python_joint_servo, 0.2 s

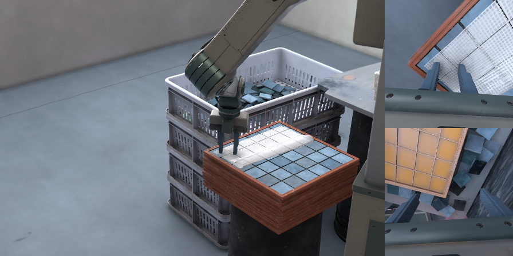R joints 40 19 45 15 -87 -14, 684 -465 176, 0 0 -100, 0 -100 0, 110. L joints -10 36 70 40 -64 4, 340 568 -4, 0 0 -100, 30 -95 0, 33. Torso joints 827. Camera -1215 -130 947, 79 41 -46, 47 -88 0
right.servo_j([0.702, 0.337, 0.786, 0.255, -1.519, -0.236])
right.gripper.move(0.110)
left.servo_j([-0.172, 0.631, 1.214, 0.699, -1.114, 0.078])
left.gripper.move(0.033)
torso.move(0.827)

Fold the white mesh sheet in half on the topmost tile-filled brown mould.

right.servo_j([0.702, 0.336, 0.788, 0.253, -1.520, -0.235])
left.servo_j([-0.171, 0.637, 1.192, 0.711, -1.102, 0.062])
left.gripper.move(0.050)
